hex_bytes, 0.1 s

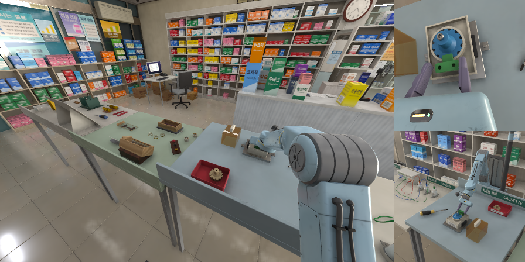R 385 462 593, 37 63 68, 88 0 -48, 54. Base. Camera 552, 0 53 85, 100 0 0

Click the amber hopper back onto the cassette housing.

8587EE7C08008008003FA800800800
